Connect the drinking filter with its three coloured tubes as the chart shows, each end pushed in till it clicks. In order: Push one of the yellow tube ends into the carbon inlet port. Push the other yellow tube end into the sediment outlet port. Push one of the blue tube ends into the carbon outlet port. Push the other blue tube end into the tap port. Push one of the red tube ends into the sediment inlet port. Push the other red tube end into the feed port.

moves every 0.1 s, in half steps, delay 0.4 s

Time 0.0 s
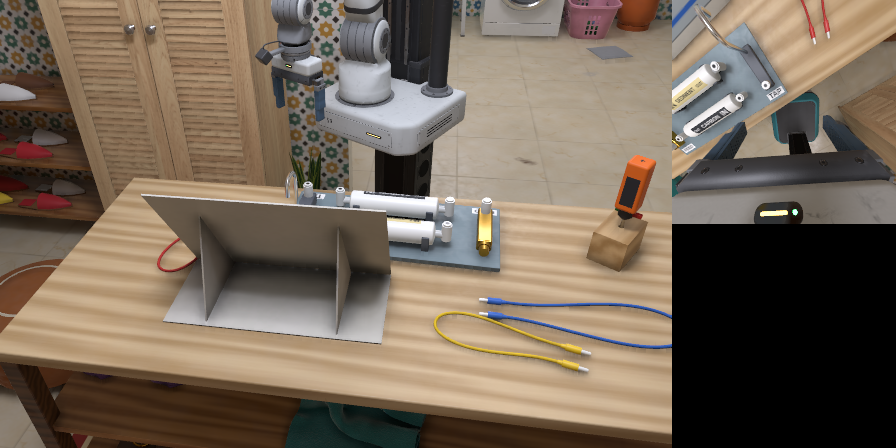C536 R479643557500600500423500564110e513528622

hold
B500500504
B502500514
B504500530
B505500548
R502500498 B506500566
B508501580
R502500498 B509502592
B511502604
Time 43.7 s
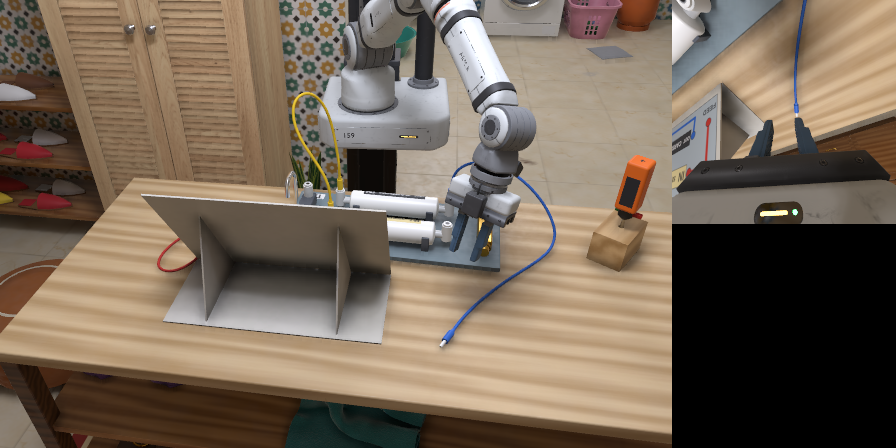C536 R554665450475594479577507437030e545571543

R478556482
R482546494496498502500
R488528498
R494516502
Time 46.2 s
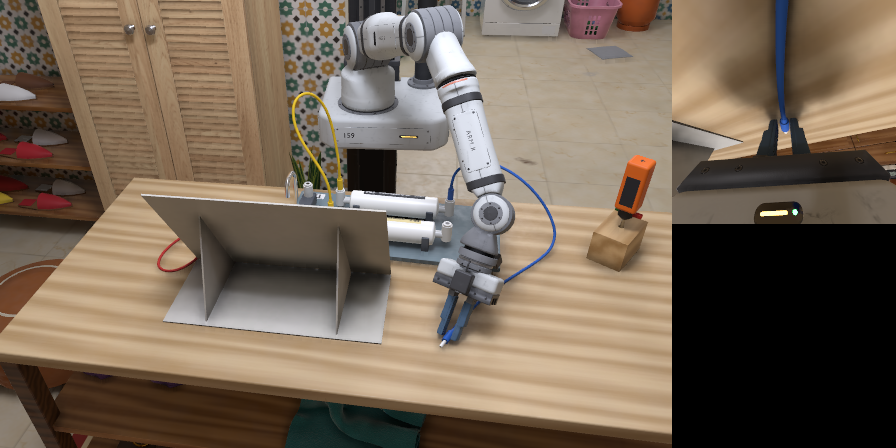C536 R547699435464580452580500440013e548593532

R498480514502500500500
R498456532
R496426552502498502500
R492410566504498502500
R488400572
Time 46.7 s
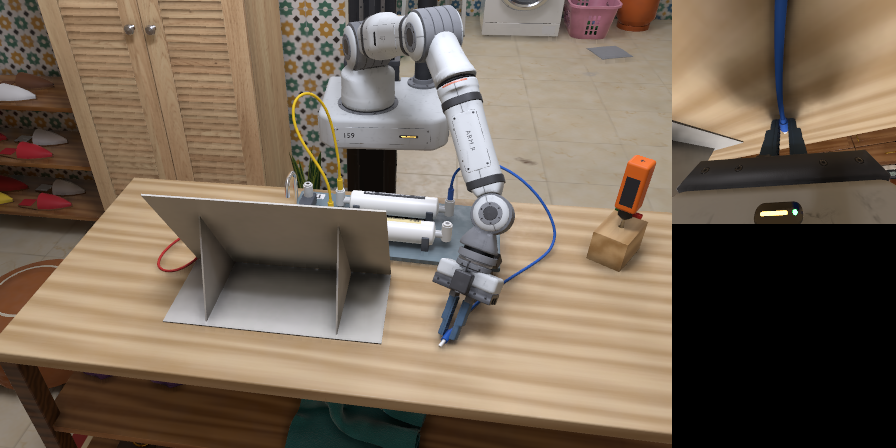C536 R547698435464580452580500440011e548593532

R484398574504500500500
R480402576
R476404578
R470406580502502500500
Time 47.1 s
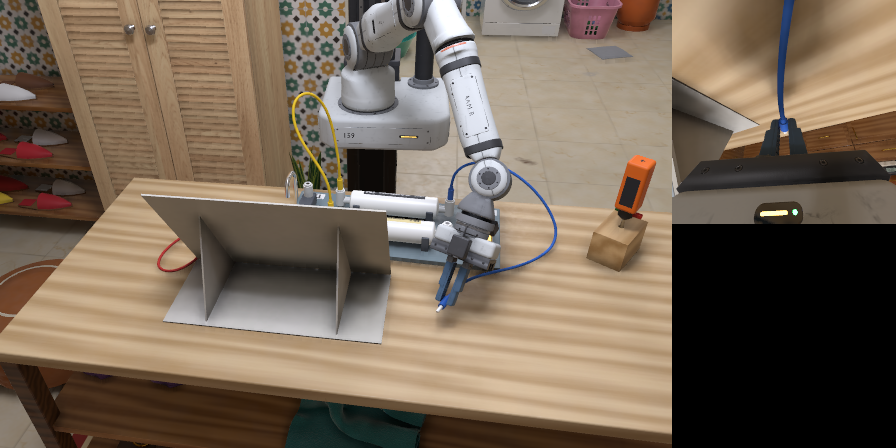C536 R546684446464581453581502441012e547578539

R468406580502504500500
R464408580506506500500
R462412582508508498500
R460414584508510496500
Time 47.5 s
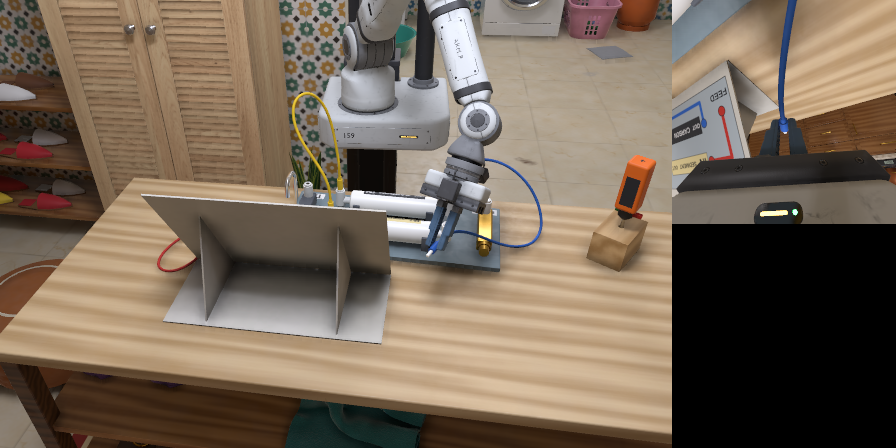C536 R543666459464581454581502441012e543558553

R458416586508510496500
R456418586510510494500
R452420588510512492500
R448424590510514488500
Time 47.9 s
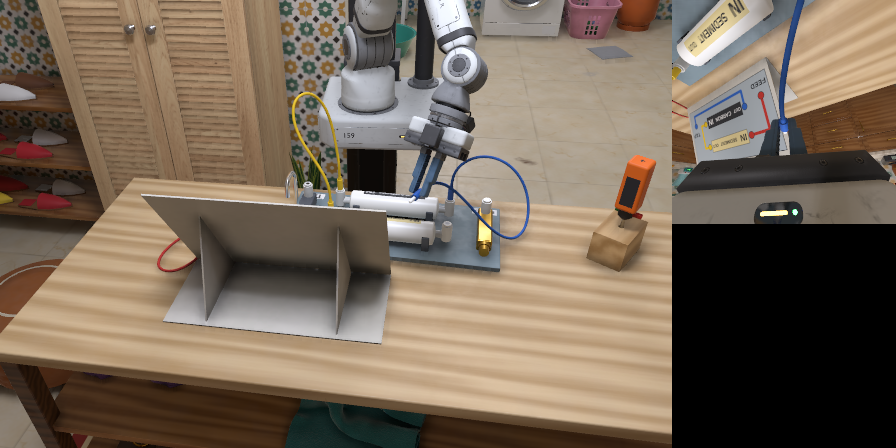C536 R535646478463583457579503438012e537542571

R448426590512514486500
R446430590512514482500
R444436590512516480500
R440442592512518476500
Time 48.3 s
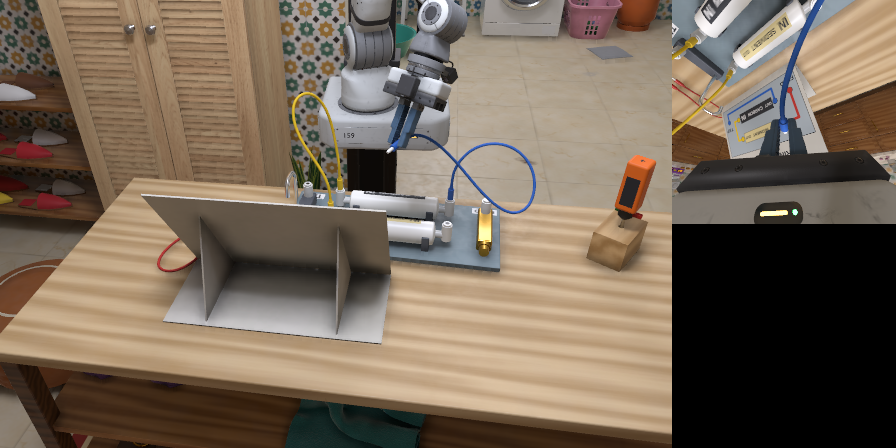C536 R526630495465587464574503433012e529532591

R438446594512518472500
R438454590512520468500
R438464588510522464500
R440478578510522464500
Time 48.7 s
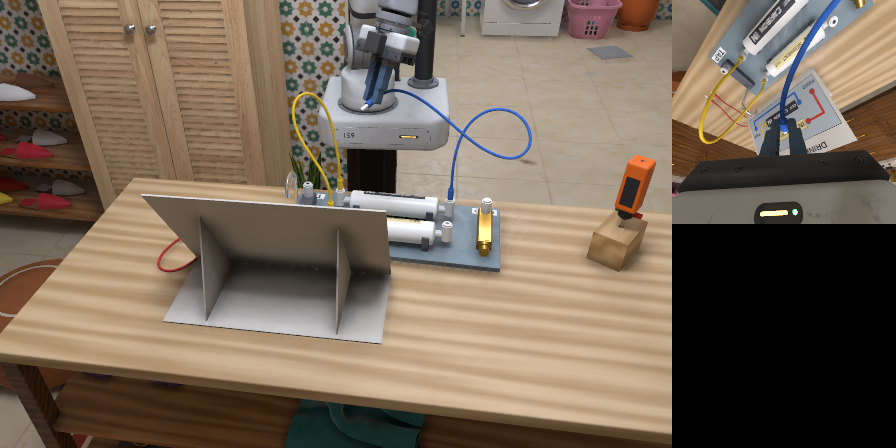C536 R515616514473593474567499426012e523527612

R444488568508522462500
R450500556508520462500
R454510548506520462500
R460520540506518462500
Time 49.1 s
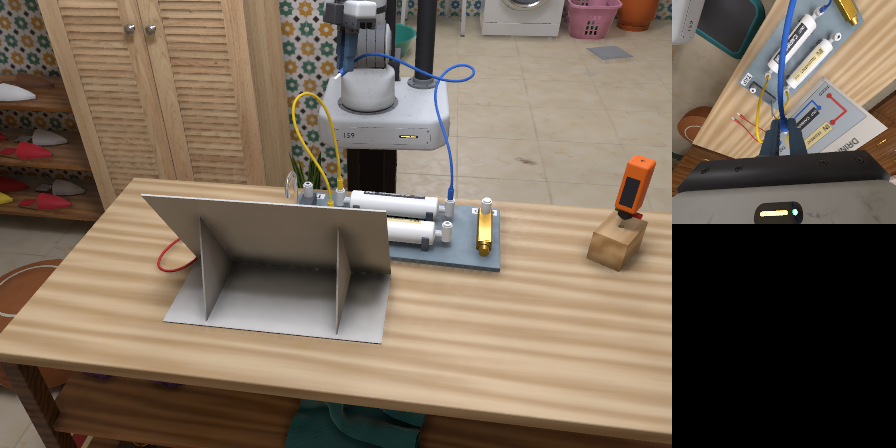C536 R503608532492598483554490417012e522527629

R462528534506518462500
R466538526506518462500
R470546520504516460500
R476554514504514460500
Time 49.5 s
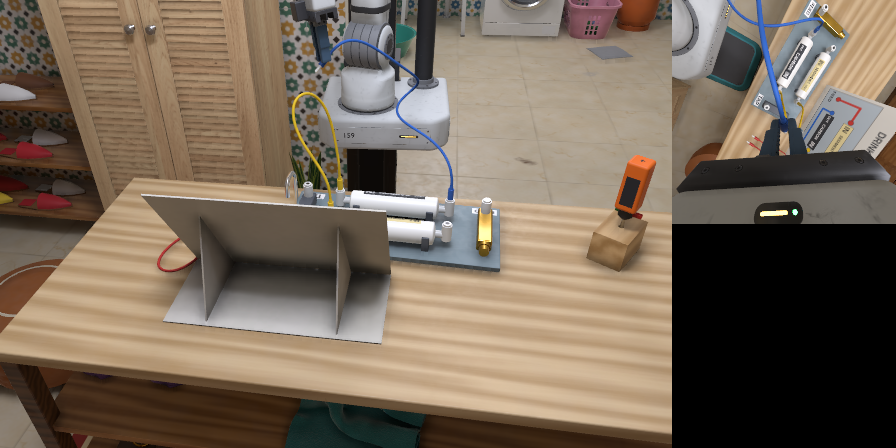C536 R494609544516598486538481409012e525527631

R478562508506512460500
R480574502512510462500
R480584498514508464500
R484598494520506466500
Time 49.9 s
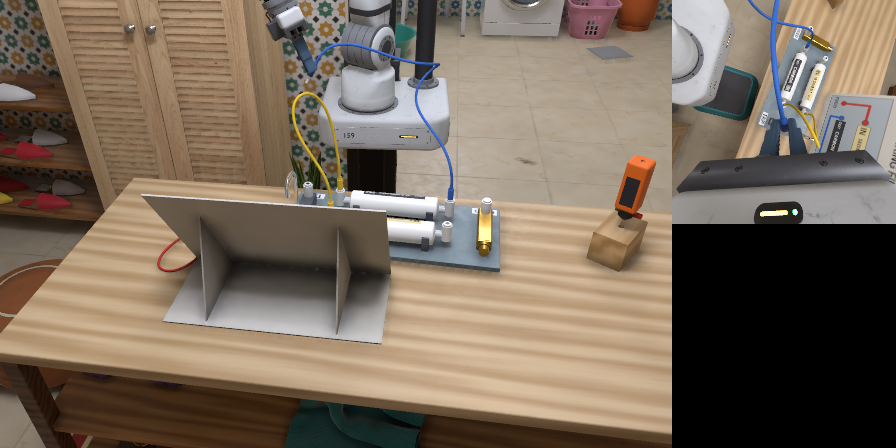C536 R487617549541590486520476405012e521527622

R486610488522502470500
R490618480524498474500
R494616476522496478500
R498602478518496482500
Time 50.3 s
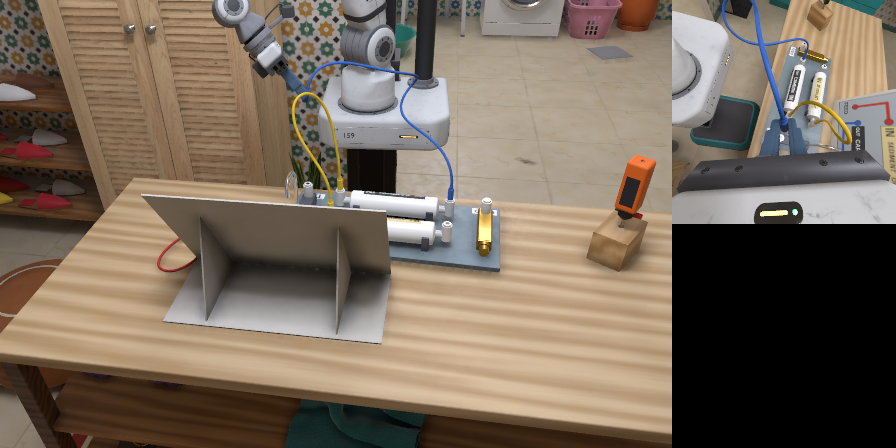C536 R483633549563577489508479402012e504530607

R500586482512496488500
R502564484508496492500
R502548488506496494500
R500528492504498496500
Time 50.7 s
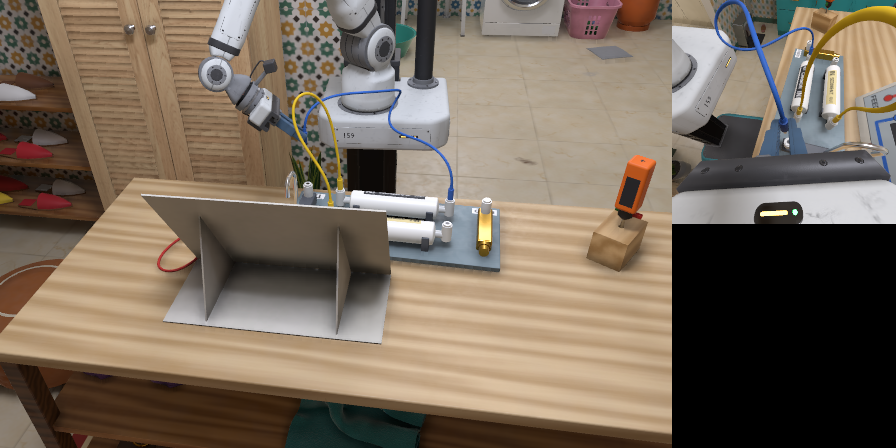C536 R482656545576565501507494400012e481543586

R498514496
R500504500
R500502500500500500500
R500500500
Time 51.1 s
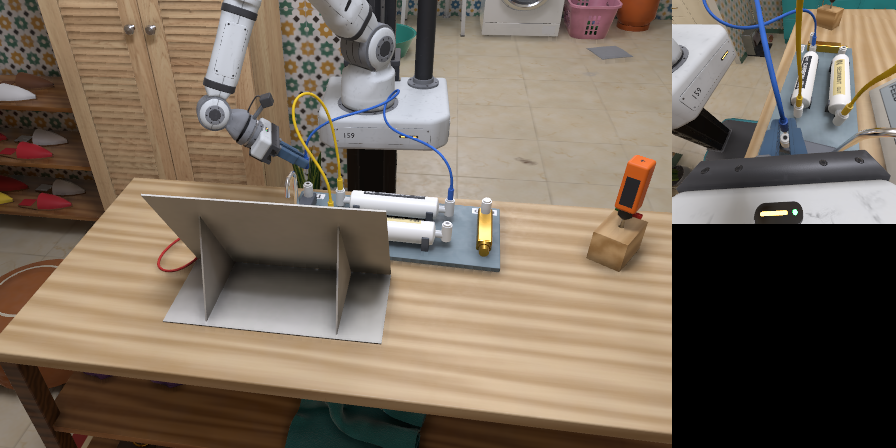C536 R482667543580560507509499400012e472555574

hold
hold
hold
hold
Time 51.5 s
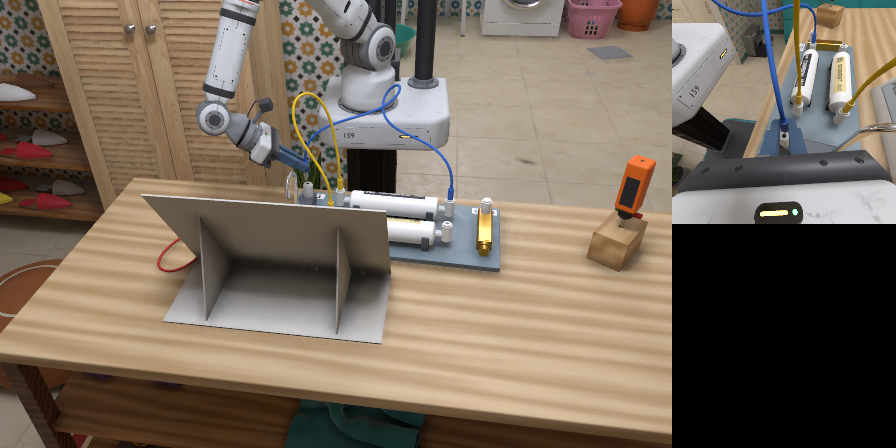C536 R482670542580559507509500400012e471557572

hold
hold
hold
hold
R500506504
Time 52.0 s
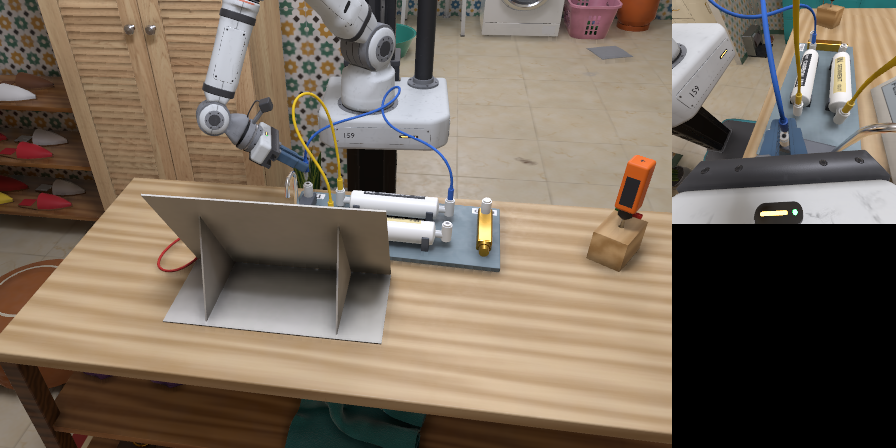C536 R482669542580559507509500400012e471557572

R502512506500500502500
R502518506
R500520502
R500520500
R500516500
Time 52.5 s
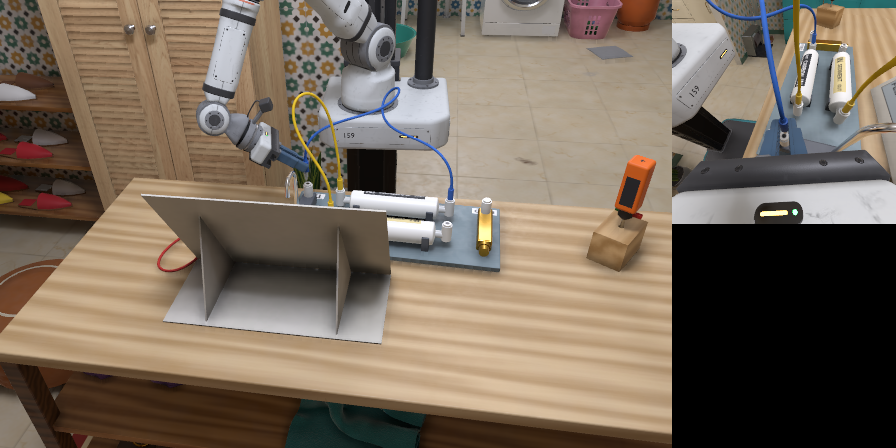C536 R482670542580559507509500400012e470557572

R500514500
R500514502
R500516500
R500518500
